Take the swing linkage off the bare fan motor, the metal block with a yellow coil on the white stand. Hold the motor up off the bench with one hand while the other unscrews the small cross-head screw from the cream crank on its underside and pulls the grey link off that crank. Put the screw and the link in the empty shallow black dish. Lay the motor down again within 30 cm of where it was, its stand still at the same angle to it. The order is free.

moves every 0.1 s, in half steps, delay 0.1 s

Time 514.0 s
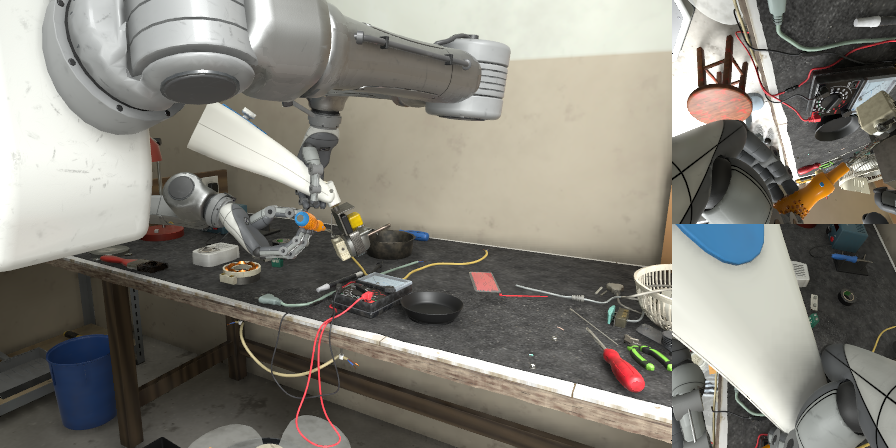C513 R488542493508588454467546582007t517541631i525567634m507560631r490569630e541488422 L483549473594472482479408533018t516468633i525436635m506433635r489435631e346539501

Rt491525489 L470506515514538500500t494462483
Rt491525489 L471506519514536500500t494462483
Rt491525488 L473506524514536503500t494462483
Rt491525488 L477504525514536503500t494462483
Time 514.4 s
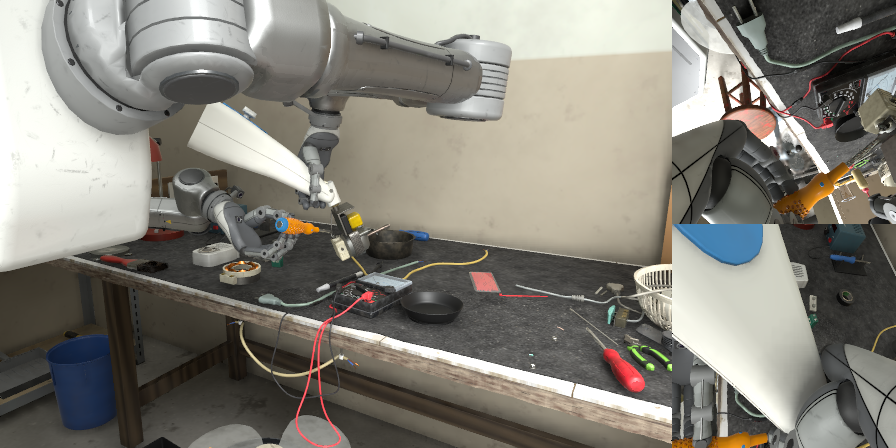C513 R487541493507588454467546583006t517541631i526566633m507560631r490569629e542489421 L476551477586476455488405528018t516468633i525436635m506433635r489435631e343540500

Rt491525488 L478502527514536503500t494462483
Rt491525489 L480504528516536502500t493462483
Rt491525489 L481502529517536503500t493463483
Rt491525489 L484502529515536504500t493463483
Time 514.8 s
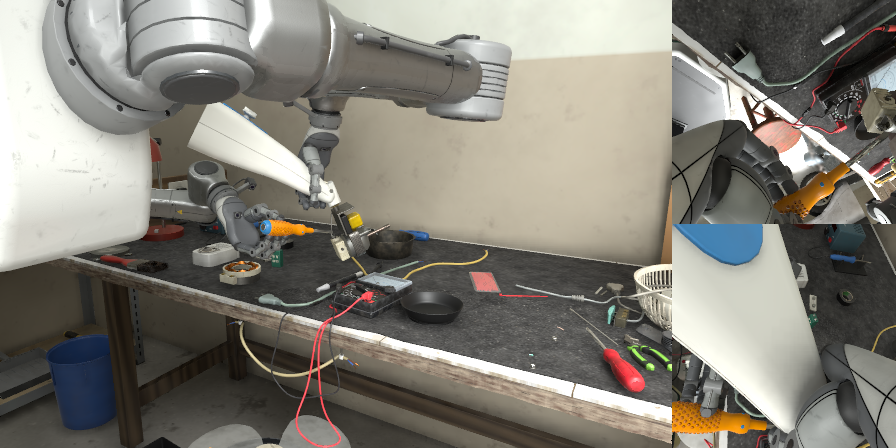C513 R487542493507588454467546583006t517541631i526566633m507560631r490569629e542489421 L472553481574483435496402521018t516468633i525436635m506433635r489435631e347536504

Rt492525488 L488500531515536504500t493463483
Rt492525488 L490502532515536504500t493463483m500514493
Rt492525489 L491500534515536504500t493463483
Rt492525489 L494500534515536504500t493463483
